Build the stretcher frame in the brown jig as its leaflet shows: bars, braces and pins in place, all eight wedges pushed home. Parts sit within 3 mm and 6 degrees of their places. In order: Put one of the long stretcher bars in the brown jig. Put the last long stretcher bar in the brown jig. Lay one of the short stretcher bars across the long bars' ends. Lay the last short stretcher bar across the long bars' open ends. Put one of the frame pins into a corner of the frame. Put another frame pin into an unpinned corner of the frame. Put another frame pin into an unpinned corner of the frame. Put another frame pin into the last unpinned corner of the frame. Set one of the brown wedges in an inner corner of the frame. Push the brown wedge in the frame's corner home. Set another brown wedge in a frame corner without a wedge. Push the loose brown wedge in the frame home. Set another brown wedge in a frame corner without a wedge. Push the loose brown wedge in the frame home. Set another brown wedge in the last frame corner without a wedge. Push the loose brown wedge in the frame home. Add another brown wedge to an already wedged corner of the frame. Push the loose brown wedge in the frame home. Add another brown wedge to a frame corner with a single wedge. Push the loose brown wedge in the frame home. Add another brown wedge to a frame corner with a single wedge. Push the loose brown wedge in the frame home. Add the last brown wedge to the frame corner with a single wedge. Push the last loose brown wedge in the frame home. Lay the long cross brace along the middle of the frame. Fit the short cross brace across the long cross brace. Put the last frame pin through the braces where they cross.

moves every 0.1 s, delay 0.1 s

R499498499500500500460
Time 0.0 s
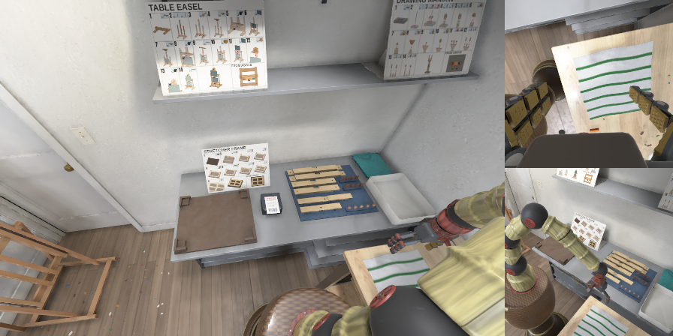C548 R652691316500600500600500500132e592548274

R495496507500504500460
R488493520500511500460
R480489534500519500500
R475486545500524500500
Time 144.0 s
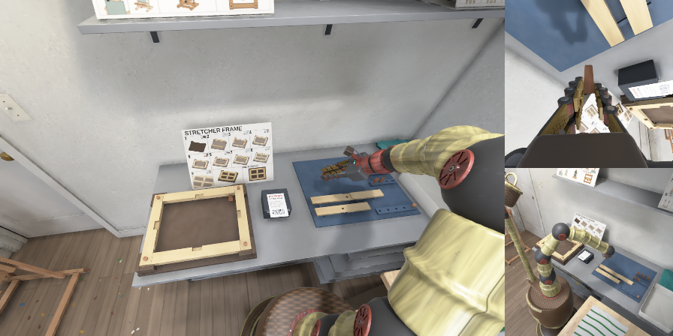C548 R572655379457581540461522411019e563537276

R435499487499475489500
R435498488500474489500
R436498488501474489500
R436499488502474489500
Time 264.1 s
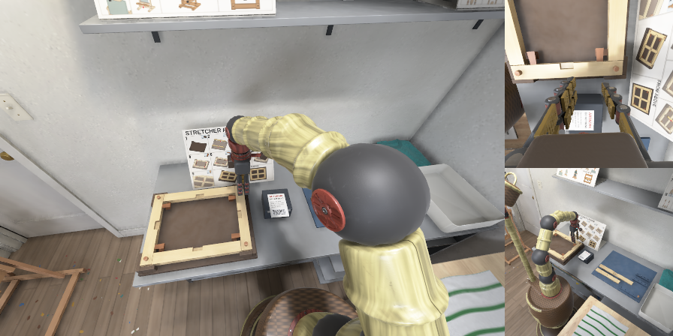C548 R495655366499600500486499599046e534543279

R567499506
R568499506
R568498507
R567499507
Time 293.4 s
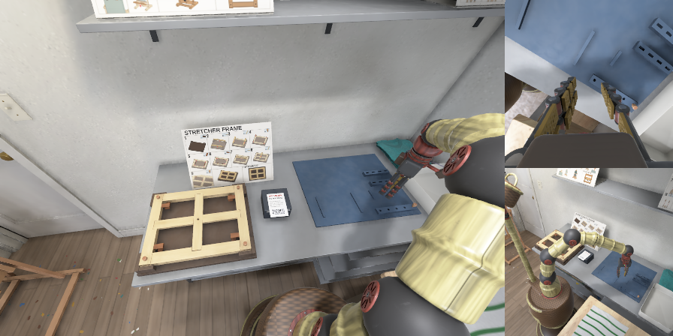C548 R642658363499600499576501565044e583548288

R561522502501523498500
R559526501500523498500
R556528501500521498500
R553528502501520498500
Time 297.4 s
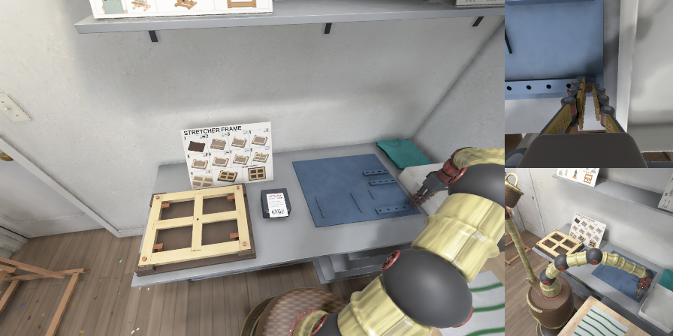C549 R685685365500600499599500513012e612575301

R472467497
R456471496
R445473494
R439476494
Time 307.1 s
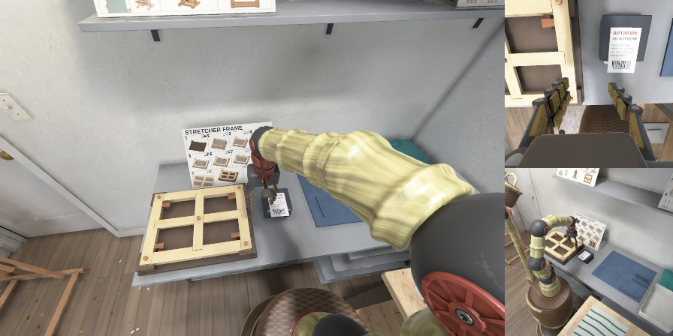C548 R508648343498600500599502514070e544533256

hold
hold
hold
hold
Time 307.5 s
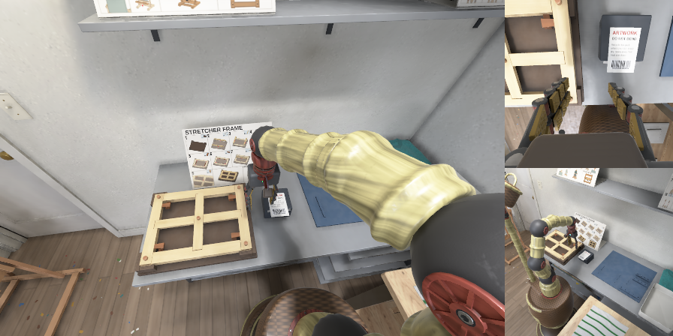C548 R508648343498600500599502514070e544533256

hold
hold
hold
hold
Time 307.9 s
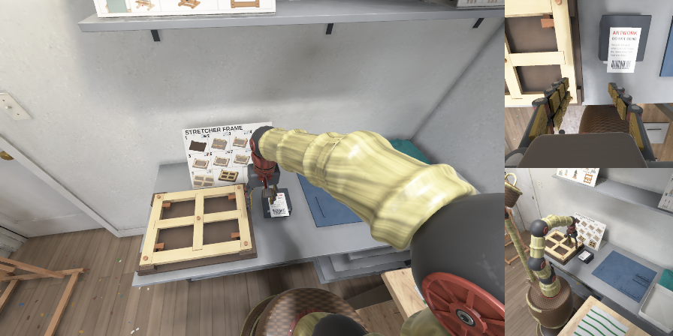C548 R508648343498600500599502514070e544533256

done
